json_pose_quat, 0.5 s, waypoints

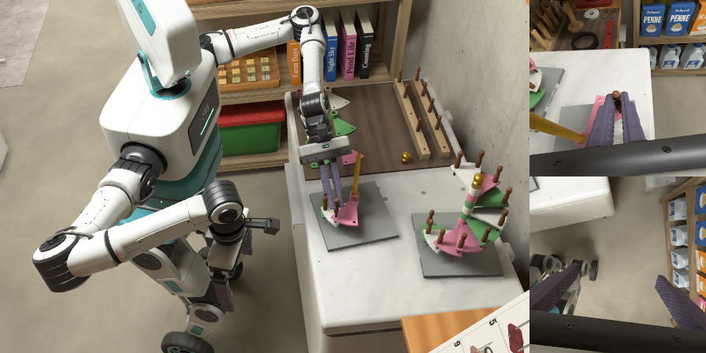R 338 -380 254, 0 0 -100, 0 -100 0, 128. L 495 -54 139, 36 -62 -69, -87 -49 -1, 11. Base. Camera 603 -910 1248, -21 62 -76, 96 26 -6
{"right": {"position": [0.338, -0.380, 0.254], "rotation": [0.000, -1.000, 0.000, 0.000], "gripper": 0.128}, "left": {"position": [0.495, -0.054, 0.139], "rotation": [0.193, 0.794, -0.466, 0.340], "gripper": 0.011}, "base": [0.000, 0.000, 0.000]}

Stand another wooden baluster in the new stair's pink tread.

{"left": {"position": [0.495, -0.053, 0.126], "gripper": 0.009}}
